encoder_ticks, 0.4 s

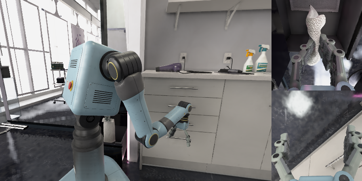R joints 31 0 94 0 -115 0, 498 -241 490, -9 0 -100, 0 100 0, 104. L joints -14 45 122 38 -85 157, 292 385 452, 0 0 -100, -71 -71 0, 8. Torso joints 163. Camera -159 -633 968, 59 78 -20, 80 -60 2
2399,2050,3119,2052,740,2049,104,1888,2560,3432,2485,1079,3832,8,163

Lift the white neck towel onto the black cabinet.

2399,2049,3118,2052,738,2049,104,1889,2558,3431,2484,1077,3831,5,166
